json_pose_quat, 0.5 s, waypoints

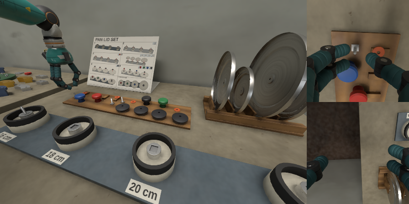R 307 -422 339, 0 1 -100, -1 100 1, 80, tips 0 -49 145, 12 48 147, -12 48 147. L 521 520 67, 1 1 -100, 100 0 1, 20, tips 0 19 145, 12 -18 146, -12 -18 147. Base. Head 18 29. Camera 194 28 234, 83 27 -48, 31 -95 0
{"right": {"position": [0.307, -0.422, 0.339], "rotation": [0.001, 0.005, -1.000, -0.004], "gripper": 0.080, "thumb": [0.000, -0.049, 0.145], "index": [0.012, 0.048, 0.147], "middle": [-0.012, 0.048, 0.147]}, "left": {"position": [0.521, 0.520, 0.067], "rotation": [0.000, 0.707, 0.707, 0.004], "gripper": 0.020, "thumb": [0.000, 0.019, 0.145], "index": [0.012, -0.018, 0.146], "middle": [-0.012, -0.018, 0.147]}, "base": [0.000, 0.000, 0.000], "head": [0.316, 0.504]}

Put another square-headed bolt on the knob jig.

{"right": {"position": [0.308, -0.422, 0.339]}, "left": {"position": [0.517, 0.517, 0.026], "rotation": [0.000, 0.707, 0.707, 0.005], "index": [0.012, -0.019, 0.147]}, "head": [0.314, 0.503]}
